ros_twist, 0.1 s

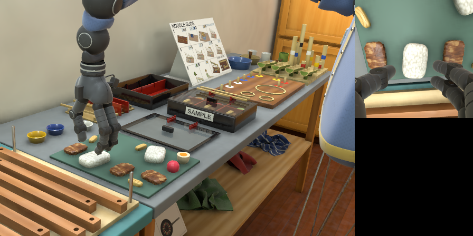R 716 222 75, 0 0 -100, -94 34 0, 62, tips 0 -43 176, 15 42 178, -15 42 178. Camera 197 1080 520, 30 -89 -35, -93 -35 8

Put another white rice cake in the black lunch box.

twist: {linear: {x: -0.010, y: -0.010, z: -0.055}, angular: {x: 0.00, y: 0.00, z: -0.05}}
gripper: {position: 0.062}
thumb: {thumb_x: 0.000, thumb_y: 0.000, thumb_z: 0.000}
index: {index_x: 0.000, index_y: 0.000, index_z: 0.000}
middle: {middle_x: 0.000, middle_y: 0.000, middle_z: 0.000}
